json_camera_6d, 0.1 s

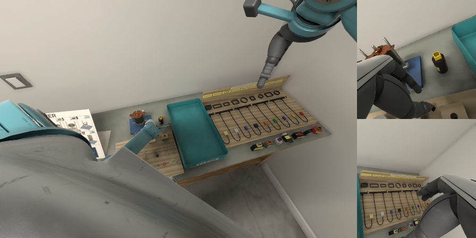R 225 -122 351, 0 61 79, 55 -67 51, 96, tips 15 -12 123, 21 106 124, 4 106 125. L -137 72 841, 19 48 86, 58 65 -49, 10, tips 15 -29 125, 15 -65 125, 6 -44 75. Base. Camera 782, 0 -61 -79
{"right": {"position": [0.225, -0.122, 0.351], "rotation": [-0.837, -0.435, 0.332, 0.547, -0.665, 0.508], "gripper": 0.096, "thumb": [0.015, -0.012, 0.123], "index": [0.021, 0.106, 0.124], "middle": [0.004, 0.106, 0.125]}, "left": {"position": [-0.137, 0.072, 0.841], "rotation": [0.790, -0.593, 0.156, 0.582, 0.646, -0.494], "gripper": 0.010, "thumb": [0.015, -0.029, 0.125], "index": [0.015, -0.065, 0.125], "middle": [0.006, -0.044, 0.075]}, "base": [0.000, 0.000, 0.000]}

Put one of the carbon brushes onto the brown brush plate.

{"right": {"position": [0.225, -0.122, 0.351], "rotation": [-0.837, -0.435, 0.332, 0.547, -0.665, 0.508], "gripper": 0.096, "thumb": [0.015, -0.012, 0.123], "index": [0.021, 0.106, 0.124], "middle": [0.004, 0.106, 0.125]}, "left": {"position": [-0.137, 0.076, 0.846], "rotation": [0.790, -0.594, 0.155, 0.582, 0.646, -0.493], "gripper": 0.011, "thumb": [0.015, -0.029, 0.125], "index": [0.015, -0.065, 0.125], "middle": [0.006, -0.044, 0.074]}, "base": [0.000, 0.000, 0.000]}
